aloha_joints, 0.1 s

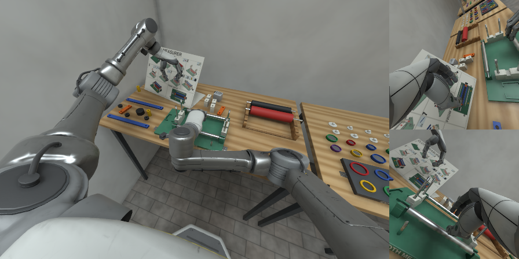R joints 63 4 -82 104 -9 -109 92, 552 177 96, 53 -1 -85, 85 5 53, 36, tips 14 25 134, 25 77 136, 7 77 135, -11 77 131. L joints 63 54 -26 63 91 -88 -44, 759 403 183, 0 0 -100, -50 87 0, 40, tips 14 -23 134, 25 -79 135, 6 -79 135, -12 -79 131. Torso joints 692. Base. Camera 131 31 540, 64 24 -73, 35 -94 0
[1.108, 0.936, -0.455, 1.093, 1.585, -1.542, -0.764, 0.39, 0.014, -0.023, 0.134, 0.025, -0.079, 0.135, 0.006, -0.079, 0.135, -0.012, -0.079, 0.131, 1.093, 0.062, -1.429, 1.820, -0.156, -1.905, 1.600, 0.34, 0.014, 0.025, 0.134, 0.025, 0.077, 0.136, 0.007, 0.077, 0.135, -0.011, 0.077, 0.131, 0.692, 0.000, 0.000, 0.000]

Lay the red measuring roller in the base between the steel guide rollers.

[1.108, 0.935, -0.455, 1.093, 1.584, -1.542, -0.764, 0.39, 0.014, -0.022, 0.134, 0.025, -0.079, 0.135, 0.006, -0.079, 0.135, -0.012, -0.079, 0.131, 1.141, 0.095, -1.327, 1.888, -0.083, -1.945, 1.529, 0.52, 0.012, 0.015, 0.134, 0.025, 0.087, 0.136, 0.007, 0.087, 0.135, -0.011, 0.087, 0.131, 0.692, 0.000, 0.000, 0.000]
